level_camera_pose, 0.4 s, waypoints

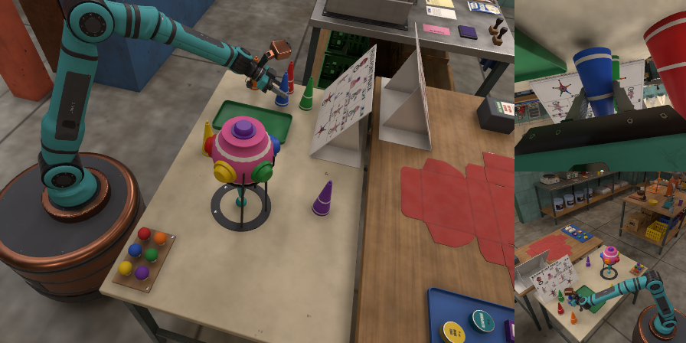R 164 849 1135, 86 48 -17, 19 1 98, 41. Base. Camera 928, 4 77 64, 100 -6 0
R541712534586548483519501598041 B500500500

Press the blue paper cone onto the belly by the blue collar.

R541706525582552477521509597032
